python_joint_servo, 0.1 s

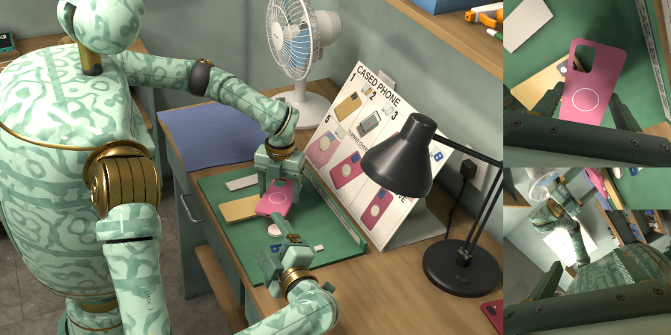R joints -5 41 11 110 164 -103 65, 328 -237 168, -1 100 0, -38 0 -92, 84. L joints 75 11 -80 89 106 -114 -19, 453 -8 66, 0 -3 -100, 74 -67 3, 73. Torso joints 342. Base. Camera -46 -1093 1045, 29 74 -60, 93 -36 0
right.servo_j([-0.092, 0.709, 0.197, 1.920, 2.865, -1.806, 1.140])
right.gripper.move(0.084)
left.servo_j([1.305, 0.188, -1.398, 1.555, 1.850, -1.984, -0.334])
left.gripper.move(0.073)
torso.move(0.342)
base.move(0.000, 0.000, 0.000)

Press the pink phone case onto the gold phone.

left.servo_j([1.280, 0.234, -1.388, 1.650, 1.856, -2.002, -0.513])
left.gripper.move(0.063)
